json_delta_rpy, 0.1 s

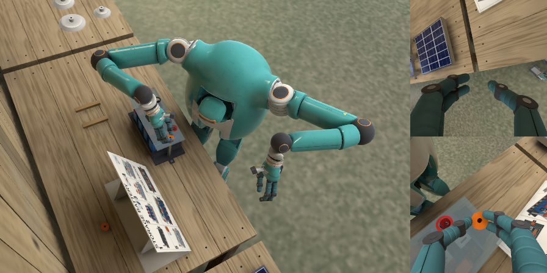R 315 -103 168, -2 52 -86, 95 27 14, 19, tips 0 -19 144, 12 15 145, -12 19 145. L 374 337 225, 41 12 -90, -68 -62 -39, 31, tips 0 25 145, 12 -24 146, -12 -24 146. Base. Camera 1033 285 1493, -51 -17 -84, -47 87 11

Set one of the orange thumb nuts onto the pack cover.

{"right": {"position": {"x": 0.0, "y": -0.1, "z": -2.2}, "grip": 0.03}}
